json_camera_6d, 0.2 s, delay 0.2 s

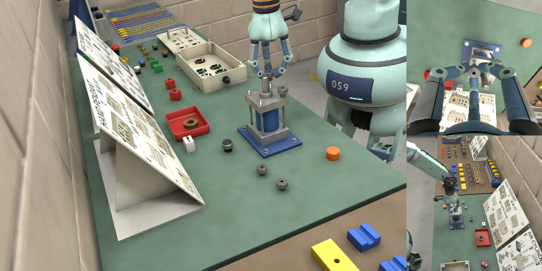R 163 -157 879, 15 82 55, 3 55 -83, 20, tips 0 -18 146, 15 9 146, -16 9 146. Base. Camera 546, -15 -82 -55
{"arm": {"position": [0.163, -0.157, 0.879], "rotation": [0.988, -0.140, -0.059, 0.029, 0.552, -0.833], "gripper": 0.020, "thumb": [0.000, -0.018, 0.146], "index": [0.015, 0.009, 0.146], "middle": [-0.016, 0.009, 0.146]}, "base": [0.000, 0.000, 0.000]}

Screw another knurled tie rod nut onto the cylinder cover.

{"arm": {"position": [0.168, -0.142, 0.890], "rotation": [0.988, -0.140, -0.059, 0.029, 0.552, -0.833], "gripper": 0.004, "thumb": [0.000, -0.009, 0.142], "index": [0.004, 0.003, 0.141], "middle": [-0.006, 0.003, 0.141]}, "base": [0.000, 0.000, 0.000]}
